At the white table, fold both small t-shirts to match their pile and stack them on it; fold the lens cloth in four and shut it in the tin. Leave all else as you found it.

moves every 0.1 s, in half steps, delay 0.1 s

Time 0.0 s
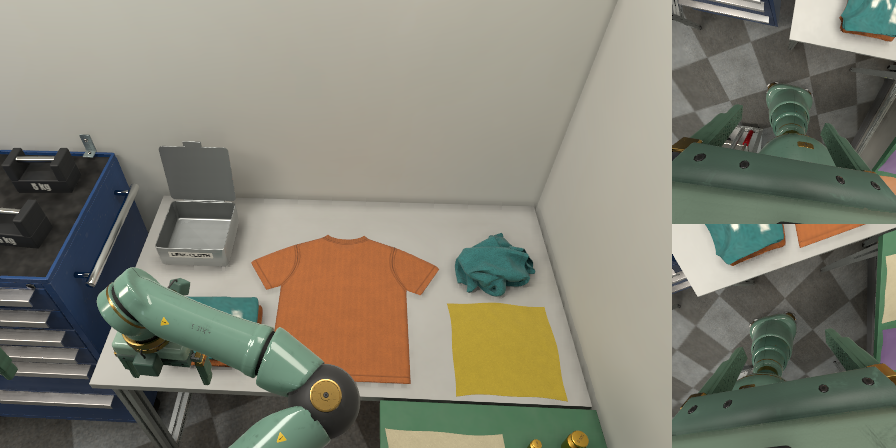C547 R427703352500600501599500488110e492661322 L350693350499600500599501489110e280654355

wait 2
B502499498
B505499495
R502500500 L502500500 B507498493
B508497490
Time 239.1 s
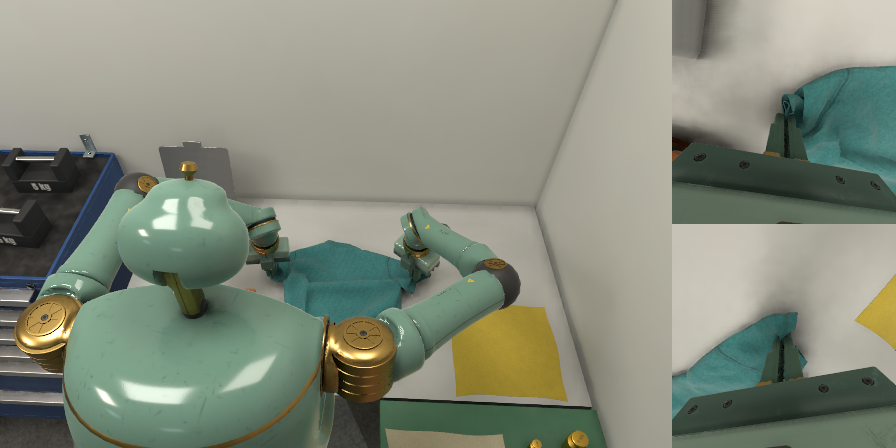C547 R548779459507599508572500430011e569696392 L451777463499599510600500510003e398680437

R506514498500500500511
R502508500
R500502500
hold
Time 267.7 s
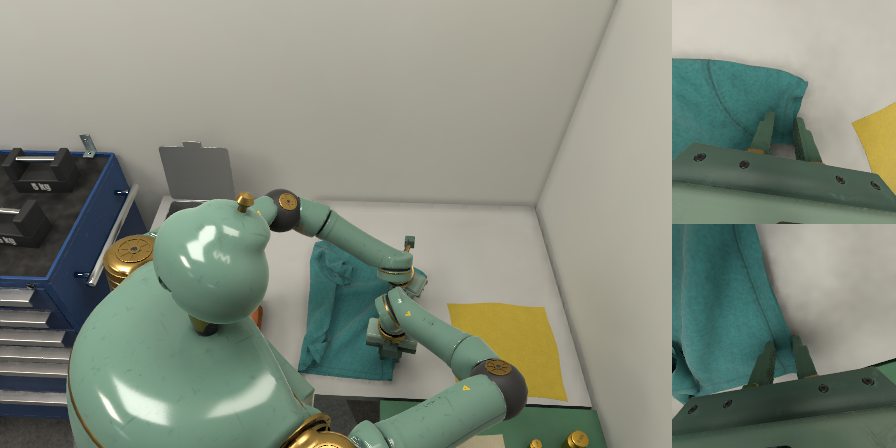C547 R527781401501600504598500478024e559696341 L544780453526589537582500443027e467697442

R500506500
R500504500502500500497 L500504502
R500504500502500500508
R500504500500500500497 L500504500500500500496
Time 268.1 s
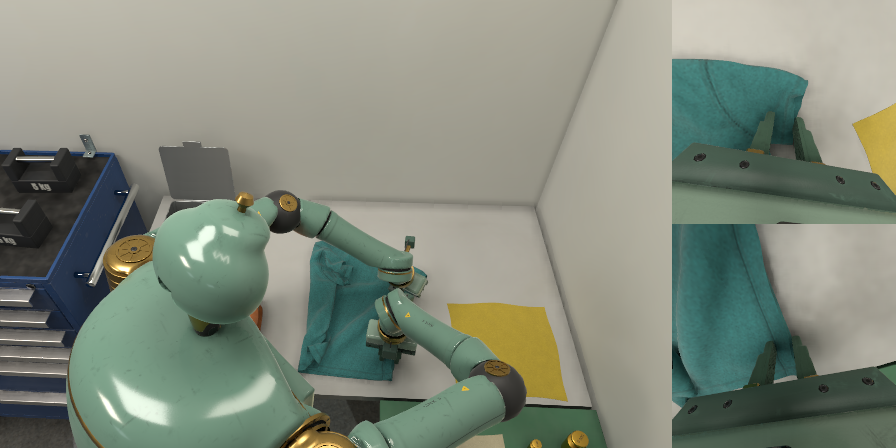C547 R527782401501600505598500478021e559697341 L544781454526589537582499443027e467698441

R498506500 L498504500
R498506502500500500497 L496504500500500500496
R498506502 L496504502
R498506502500500500497 L496506504500500502496
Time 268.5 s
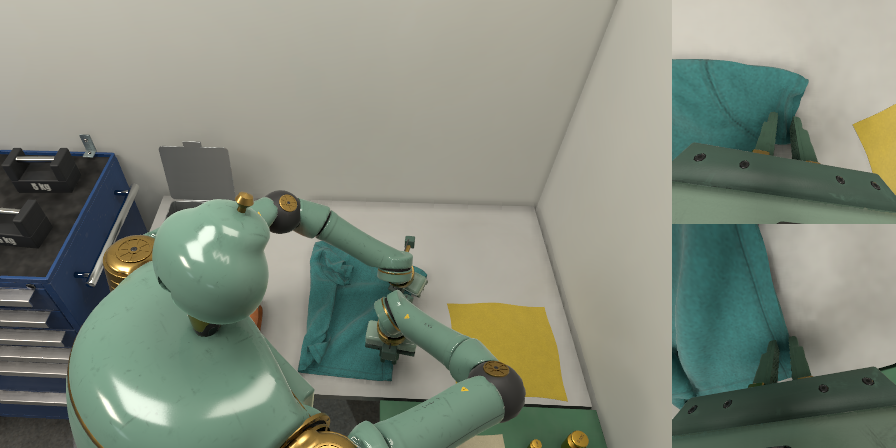C547 R527783402501600505598500478015e559698342 L544781454527589538582499443019e466697442

R496504500
R496504500500500500497 L496506502500500500496
R496506500 L496506504
R496506500500500500497 L494506504500500500497
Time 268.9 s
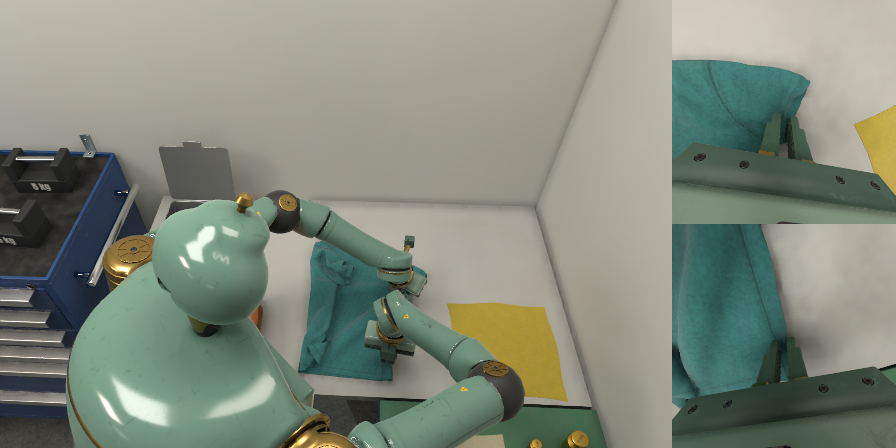C547 R526783402501600505598500478010e558698342 L543781454527589538582499443011e466697442

R496504502
R496504502500500500497 L496506504500500502497
L496506504
R496506500 L494506504
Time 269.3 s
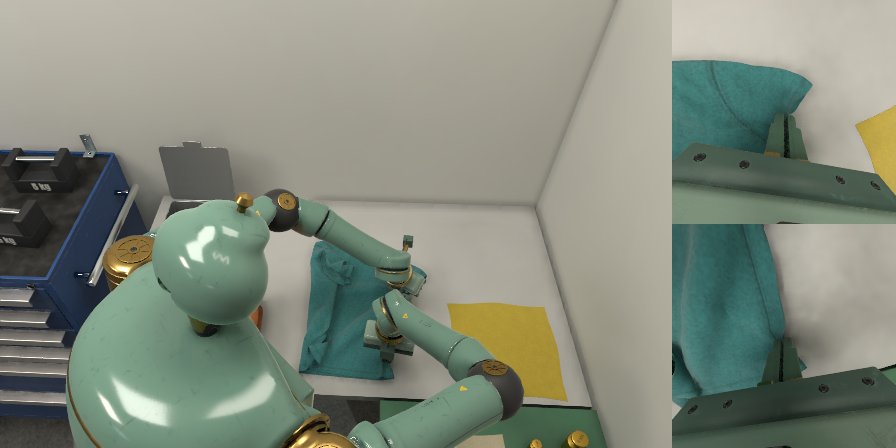C547 R526783402501600505598500478002e558698342 L543781455527589538582500443003e466697443

R494506500 L494506504
R494504500
L496506502500500500490
hold
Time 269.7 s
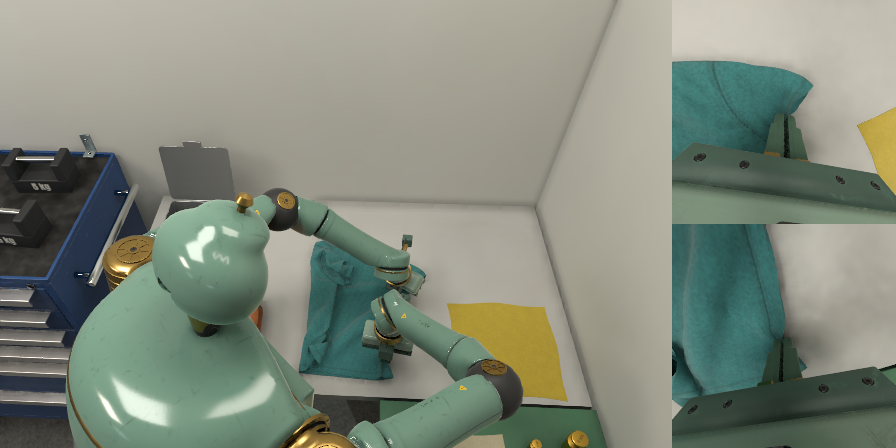C547 R525783402501600505598500478002e558698343 L542781455527589538582500443003e465697443

hold
R498506500
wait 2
R498502500500500498500 L496498502498498500500
R496496500498498494500 L492488502494494498500
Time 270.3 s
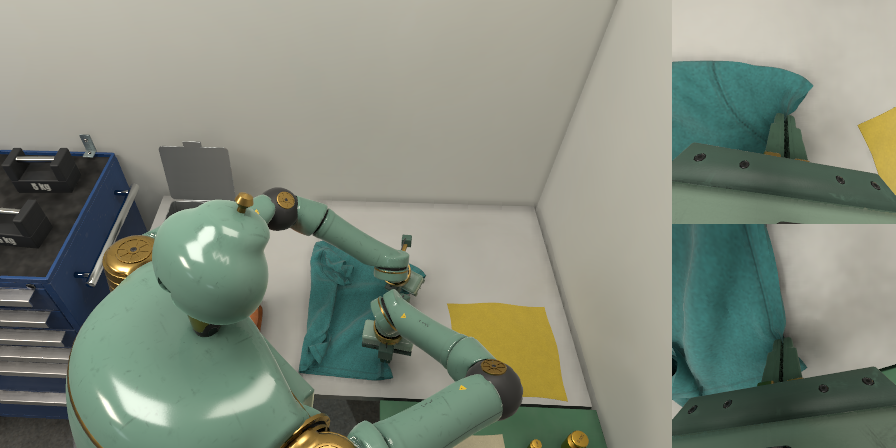C547 R525783402502600505598500478002e558698343 L542780455527589538582499443003e465697444

R492488500498498492500 L486472503492492494500
R490482499499498490500 L480460503492490492500
R488480499499498488500 L474458502492488492500
R488480499499498488500 L472460502490488491500
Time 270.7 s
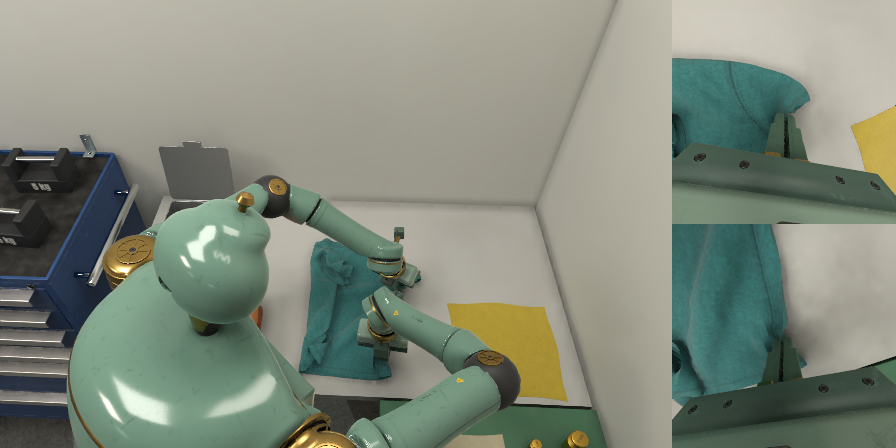C547 R523780402509600504598492480002e556694346 L538773456529589535586492450003e459691450

R486482499499498488500 L470464504490488491500
R484482501499498488500 L466468504490488491500
R482484499499498488500 L464470502490488491500
R480486499499496488500 L460472502490490491500
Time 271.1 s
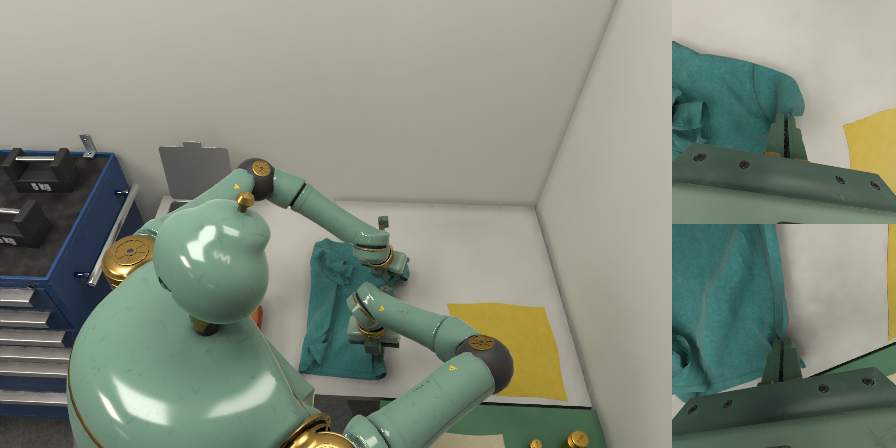C547 R520776402517598504597484482002e554691351 L530766456532589531589482459003e450686457

R480488499499498490500 L458478503492490492500
R480490499499498490500 L456484505490488491500
R478492501499498488500 L456488503490488491500
R478494501499498488500 L454492503490488491500
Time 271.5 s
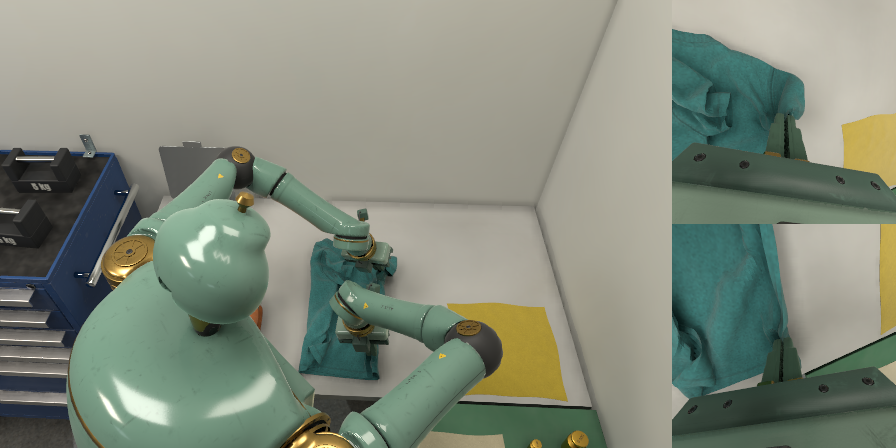C547 R515774402525597503596476483002e549688357 L521763457536589528591474467003e439684463

R480498499499498488500 L454500503490488491500
R480500499499496488500 L454506503490488491500
R480504501499496486500 L454512503490486491500
R480506501499498486500 L456518503490486491500
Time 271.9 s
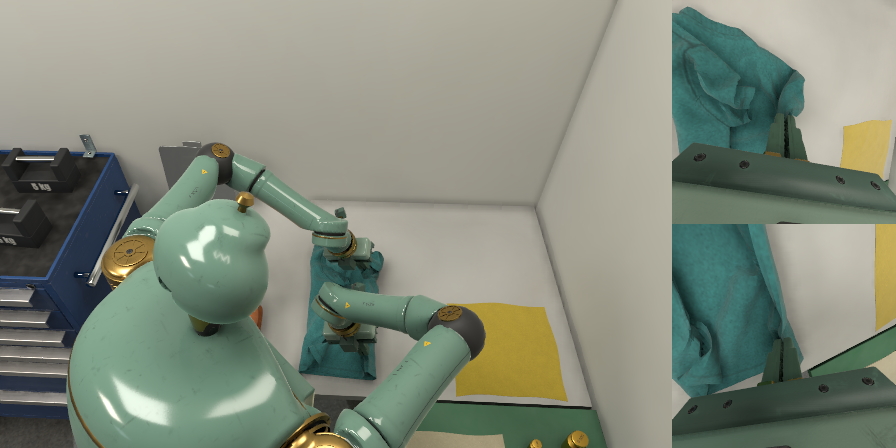C547 R511774402534594503593467486002e543687363 L511764458539589525591466478003e428686467

R480508499499498488500 L460524504491488489500
R484512499499496488500 L464528502491488489500
R486516499499496488500 L468532502490486491500
R488516499499498488500 L474534502490486491500
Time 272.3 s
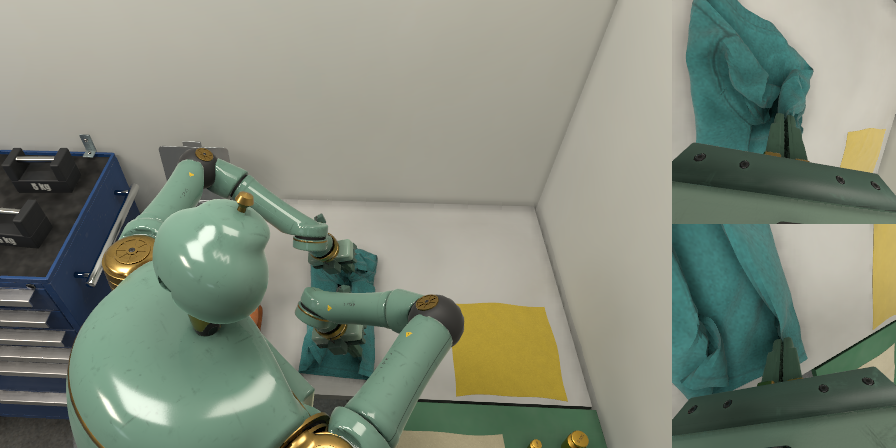C547 R507777402542590503590458488002e536688368 L503770458543587523590458490003e418691468

R490512499499498490500 L480530501492490492500
R494508500498498492500 L488520499494494494500
L494510498
hold
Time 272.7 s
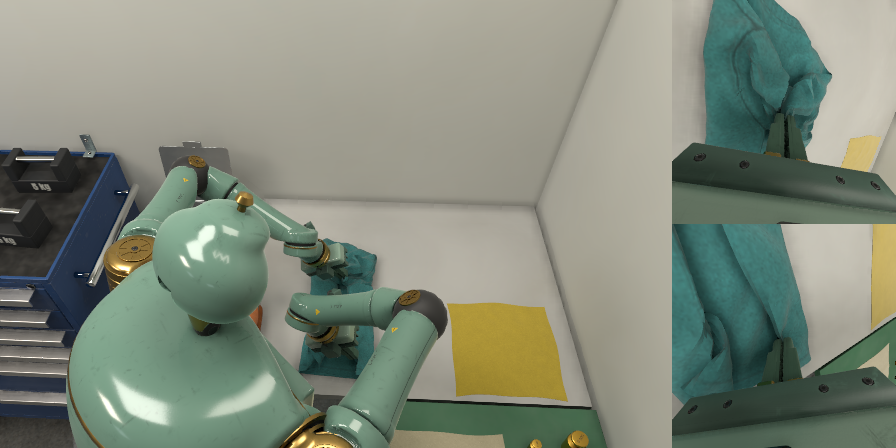C547 R506779402548588503588453490002e531689371 L500775459546586522589454496003e414696468

R500500500
hold
hold
R500502498 L498502500
R498504498500500500514 L496504500500498500514
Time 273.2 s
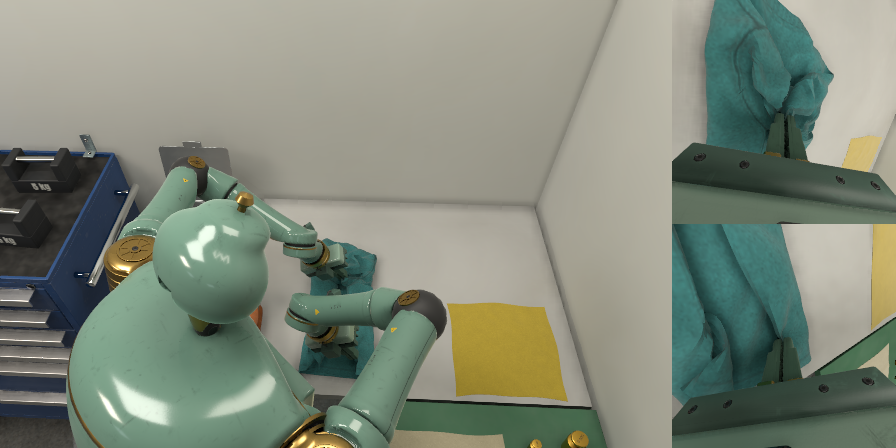C547 R506779402548588503588453490002e531689371 L500775458546586522589454496003e414696468

R498506500500500500509 L494504500500498500508
R498504500500500500506 L494504500500500500505
hold
hold
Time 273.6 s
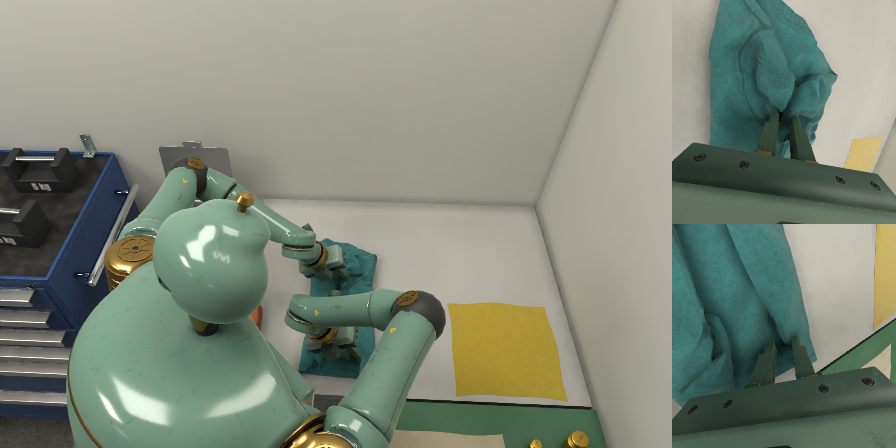C547 R506780402548588503588453489022e531690371 L499776459545586522589454497022e413696468

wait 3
L498498500
R492500500 L494496500
R482498499 L486494499
R476490501 L478486501
